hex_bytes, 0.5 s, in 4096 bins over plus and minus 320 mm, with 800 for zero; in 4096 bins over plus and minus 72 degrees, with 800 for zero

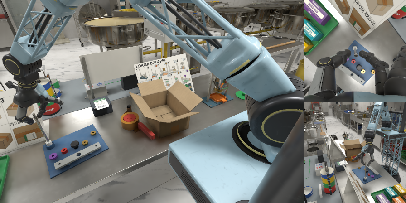R -536 461 583, -31 95 10, 30 0 95, 23, tips 0 -25 176, 30 124 157, 0 22 178, -30 124 157. Camera 1470, -1 56 83, 100 3 0

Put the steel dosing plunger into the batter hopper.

800800800800800800F8E8008358008008008008007CB801800800800
